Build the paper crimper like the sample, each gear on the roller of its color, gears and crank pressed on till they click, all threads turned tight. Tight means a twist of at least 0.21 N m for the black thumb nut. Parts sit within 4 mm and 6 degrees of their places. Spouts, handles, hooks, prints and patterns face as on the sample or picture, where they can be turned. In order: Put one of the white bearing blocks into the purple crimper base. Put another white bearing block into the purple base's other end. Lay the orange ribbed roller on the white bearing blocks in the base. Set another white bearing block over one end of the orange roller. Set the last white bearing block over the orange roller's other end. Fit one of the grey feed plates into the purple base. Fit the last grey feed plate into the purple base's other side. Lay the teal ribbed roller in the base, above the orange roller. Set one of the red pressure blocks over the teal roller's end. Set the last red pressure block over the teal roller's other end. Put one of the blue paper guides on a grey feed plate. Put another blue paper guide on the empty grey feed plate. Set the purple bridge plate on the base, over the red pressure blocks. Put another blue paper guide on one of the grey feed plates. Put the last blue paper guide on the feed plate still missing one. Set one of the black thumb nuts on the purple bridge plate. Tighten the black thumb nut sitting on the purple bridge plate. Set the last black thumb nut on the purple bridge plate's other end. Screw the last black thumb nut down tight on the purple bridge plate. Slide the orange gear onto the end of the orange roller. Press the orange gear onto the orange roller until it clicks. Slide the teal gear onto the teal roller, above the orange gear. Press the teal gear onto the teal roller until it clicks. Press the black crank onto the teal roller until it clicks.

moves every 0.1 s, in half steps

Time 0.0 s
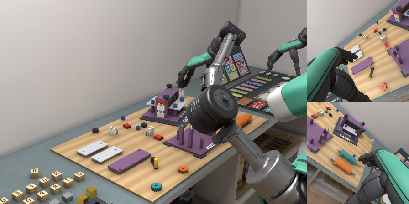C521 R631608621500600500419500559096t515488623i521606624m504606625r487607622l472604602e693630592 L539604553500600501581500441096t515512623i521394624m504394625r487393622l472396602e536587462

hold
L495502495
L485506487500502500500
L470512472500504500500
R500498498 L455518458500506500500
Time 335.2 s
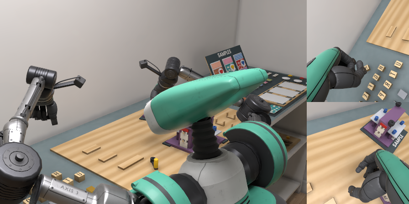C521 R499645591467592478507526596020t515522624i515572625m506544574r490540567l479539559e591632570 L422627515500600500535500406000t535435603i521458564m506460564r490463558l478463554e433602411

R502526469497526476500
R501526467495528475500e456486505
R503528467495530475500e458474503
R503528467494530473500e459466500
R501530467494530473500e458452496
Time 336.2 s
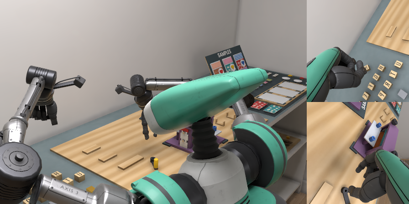C521 R501660575501598479564516575020t515522624i515572625m506544574r490540567l479539559e570612567 L422627515499600500535500406000t535435603i521458564m506460564r490463558l478463554e433602411

R504530469494530473500e446458476
R504530471495530475500e444464475
R502526471495528476500e450472476
R503524473496524478500e450482478
R502518481496518482500e459488482
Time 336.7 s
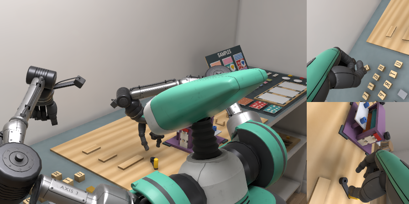C521 R502667567516595473582503556020t515522624i515572625m506544574r490540567l479539559e557603561 L422627515500600500535500406000t535435603i521458564m506460564r490463558l478463554e433602411

R501512487498512488500e473492487
R503504493499506494500
R501502496500502498500
hold
R500500500
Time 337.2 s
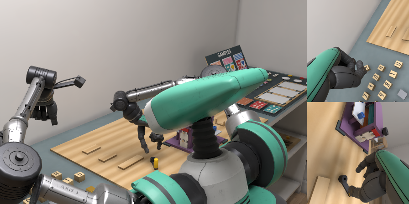C521 R502668566518594471585500553020t515522625i515572625m506544574r490540567l479539559e553603560 L422627515500600500535500406000t535435603i521458564m506460564r490463558l478463554e433601411

hold
R502510500
R502520500
R502536500
R500542500t500504500i500498500
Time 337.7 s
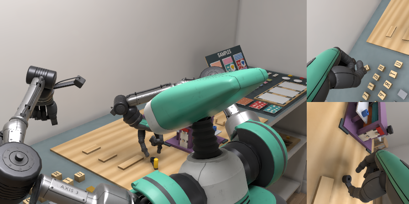C521 R503673566518594471585500553020t515522625i515572625m506544574r490540567l479539559e553604561 L422627515500600500535500406000t535435603i521458564m506460564r490463558l478463554e433601411

R500540500t500506500i500496500
R502528500t500506500
R502514500t500505500i500496500
Rt500505500i500496500
Rt500504500i500496500
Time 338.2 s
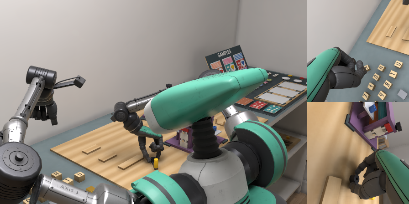C521 R503678566518594471585500553009t515531625i516566625m506544574r490540567l479539559e552607562 L422627515500600500535500406000t535435603i521458564m506460564r490463558l478463554e433601411

Rt500505500i500496500
Rt500505500i500496500
Rt500502500i500498500
Rt502519493i503481493m500500499r500500498l500501499
R500500500t505537481i507464481m500500497r500500497l500500498
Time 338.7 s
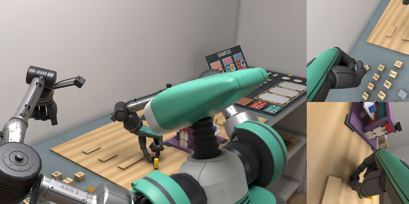C521 R503678566518594471585500553003t516535624i516563625m506544574r490540566l479539559e552607562 L422627515500600500535500406000t535435603i521458564m506460564r490463558l478463554e433601411

R500498500t507548468i510454468l501500497
R500486500m500500497r500500497l501500497
R500468500i511453468m500500497r500500497
R501444504501496504500t507542472i512450466m500500497r500500497l500500498e517472492
R504428507502492510500t506537476i512446465m500500497r500500497l500500498e531462492
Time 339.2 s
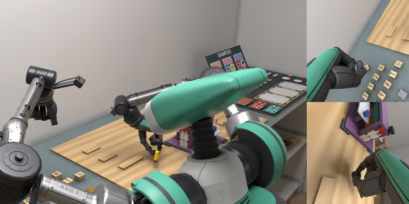C521 R503671567517595472584501555000t516545621i514571625m506544569r490540561l479539555e553604561 L422627515500600500535500406000t535435603i521458564m506460564r490463558l478463554e433602411

R505432513502484518500
R506446519503478524500t505534478i513443464m500500497r500501497l500501498
R509458523504474528500
R509460525504474528500m500500497r500501498l500501498
R507462523504474528500
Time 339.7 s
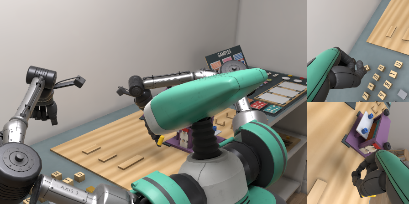C521 R504658572501597477569516570000t516544621i514570625m507544565r490541558l479540552e568599561 L422627515500600500535500406000t535435603i521458564m506460564r490463558l478463554e433602411

R507462523506474527500t504534478m500501498r500501498l500501499
R509462523506472527500
R509462525504472528500
R509462525504474530500i513443463r499501499l500501499
R507462525504474530500
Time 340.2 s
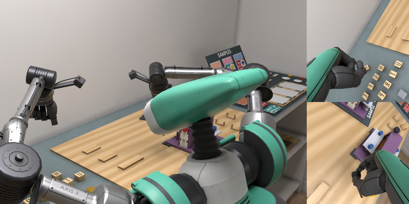C521 R505649578482596479545527585000t516544621i514570625m507545563r490542556l478542551e586601562 L422627515500600500535500406000t535435603i521458564m506460564r490463558l478463554e433602411

R507462525504474528500e562532504
R509464525504474528500e558542504
R509464525504474528500e556544503
R510464527504474528500t504533479r500501500e551548502
R508462527504474528500e549544498
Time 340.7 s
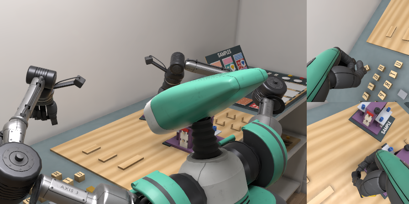C521 R507639585464590475516532593000t516544621i514570625m507545563r490543556l478542551e600611563 L422627515500600500535500406000t535435603i521458564m506460564r490463558l478463554e433602411

R507466525504474528500e545534493
R507468523506476527500
R508470521505480524500
R507478515502484518500
R504484511500490512500
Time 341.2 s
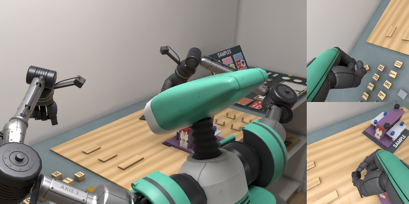C521 R508632590452582470492530595000t516544621i514570625m507545563r490543556l478542550e610618561 L423627515500600500535500406000t535435603i521458564m506460564r490463558l478463554e433602411

R501492506501494506500
Rt503533479
hold
hold
B499497497
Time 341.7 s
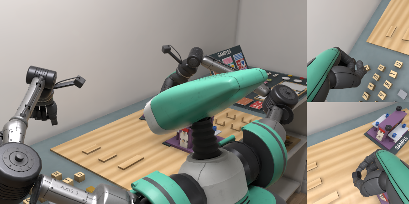C521 R508631590451582470490529595000t513544621i515570625m507545563r490543556l478542550e610619561 L422627515500600500535500406000t535435603i521458564m506460564r490463558l478463554e433602411

B497487489
B495474478
B492461469
R512502508498500502500 B489454462
R507502505t511533480i512444463 B488451460
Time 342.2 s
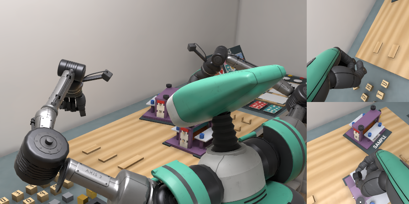C521 R537632603448582475499529596000t508544620i516569625m507545563r490543556l478542550e632619563 L445627537500600500526500403000t535435603i521458564m506460564r490463558l478463554e443602429

B489455462
B492462468
Rt514533480 B494474478
B498488489
hold
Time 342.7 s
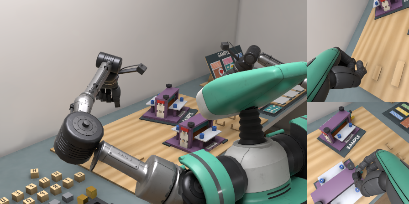C521 R564632612446581479507530595000t511543622i516569624m507545563r490543556l478542550e658619564 L466626553499600499518500402000t535435603i521458564m506460564r490463558l478463554e457602448

hold
hold
hold
hold
hold
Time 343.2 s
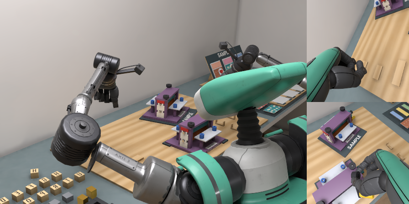C521 R562632612446582479507529595000t518542622i515568624m507545563r490543556l478542550e658619564 L465627553499600500518500402000t535435603i521458564m506460564r490463558l478463554e457602448

hold
hold
hold
Rt502535478i513446464
hold
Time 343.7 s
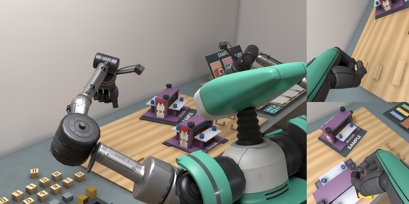C521 R562631612446582479507529595000t518542622i515568624m507545563r490543556l478542550e658619564 L465627553499600500518500402000t535435603i521458564m506460564r490463558l478463554e457602448

Re495512507
Re496520509
Re494524511
Re494518509
Re494520509
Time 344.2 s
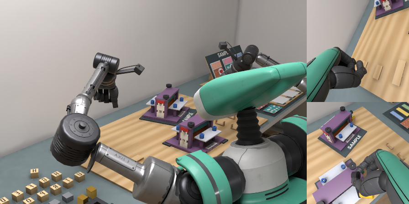C521 R562632611446582479507529595000t517542622i515568624m507545563r490543556l478542550e657623566 L465627553499600500518500402000t535435603i521458564m506460564r490463558l478463554e457602448

Re492522510 Le498504502
Re490524510 Le498502502
Rt502535479e489520508
Re490522510 Le502496500
Re486528511
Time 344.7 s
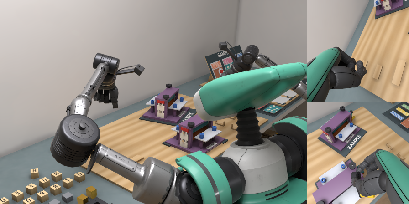C521 R562631611446582479507529595000t516542622i515568624m507545563r490543556l478542550e654629569 L465627553499600500518500402000t535435603i521458564m506460564r490463558l478463554e457602448

Re486528511
Re484528511
Re482528512
R500498500e478530513
Re474534514
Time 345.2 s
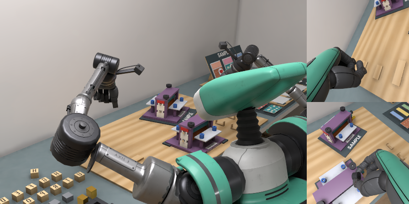C521 R562631611446582479507529595000t512541622i515568624m507545563r490543556l478542550e650636572 L465627553499600500518500402000t535435603i521458564m506460564r490463558l478463554e457602448

Re468540515
Rt508536478e468542513
R503504504501498504500
R506508507504494507500
R511514512507488515500e538514478
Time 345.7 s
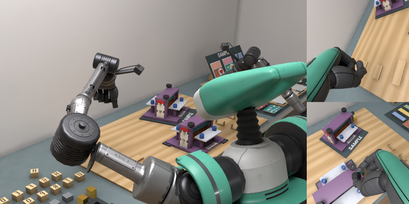C521 R562633612444580478503528596000t512541622i515568624m507545563r490543556l478542550e647644573 L465627553500600500518500402000t535435603i521458564m506460564r490463558l478463554e457601448

R514520518510484520500e550522467 L502500500
R515526523513480524500e562520456 L510504508500502500500
R516526527514478528500 L521508520500506500500
R516528527514476530500 L539518539500510500500
R516530527514476530500e535530462 L555524556500514500500
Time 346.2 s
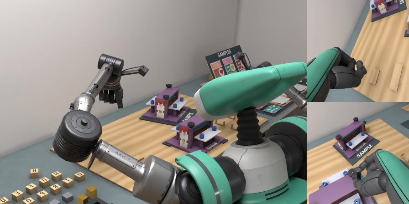C521 R565638618432570476482516597000t512541622i515568624m507545563r490543556l478542550e661647562 L469629557500600500514500401000t535435603i521458564m506460564r490463558l478463554e458601452

R516532529514478528500t510536478 L568532570500518500500
R519534531514478530500 L575536574500520500500e519496572
R519532531514478530500 L577538578502522500500e524496575
R518534529514478530500 L577536578502522500500
R516530527514476528500 L577534578502522500500
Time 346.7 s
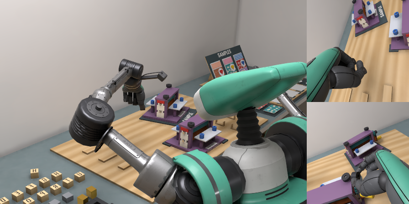C521 R570646626421552468459494591000t517541623i515567624m507545563r490543556l478542550e658665558 L489638577499600499494499400000t535435603i521458564m506460564r490463558l478463554e463601471

R514534528514476528500t505536478 L577536578502520500500
R514532530514476530500 L575536578502520500500e541518581
R514532530514476530500 L575536578502520500500e547522580
R514530528514476528500 L577536576502522500500e556524582
R514530528514478528500t503536478 L577536576502522500500
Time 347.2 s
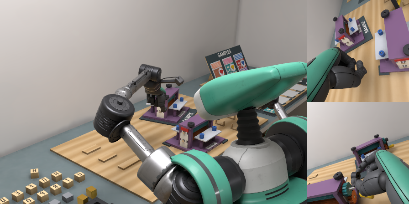C521 R573652632418538457446473580000t517541623i515567624m507545563r490543556l478542550e646676559 L507647595500600500478500403000t535435603i521458564m506460564r490463558l478463554e475606492

R514532530514478528500 L568534570502518500500
R512530526514478528500 L558530562502516500500
R500534508511480524500 L539536541502510500500
R486540491510484518500 L523544522502506500500
R479536478506490511500 L506538507
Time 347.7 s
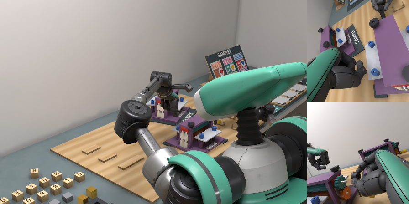C521 R573662635420524446442451565000t515541623i515567624m507545563r490543556l478542550e633678565 L520658609500600500466500406000t535435603i521458564m506460564r490463558l478463554e487615506

R479524476 L500528500
R488512482 L500514498
hold
hold
hold
L500494488500502500500e492488491
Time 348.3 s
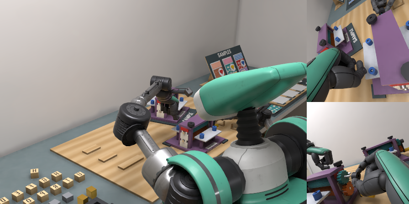C521 R571664632420524445442450564000t515541623i515567624m507545563r490543556l478542550e632681563 L520661609500600501466500406000t535435603i521458564m506460564r490463558l478463554e486617506

L498488472500504500500
L496478450500508502500
L494476432500510500500
L492484414500514500500
L494502403498516500500e435488432
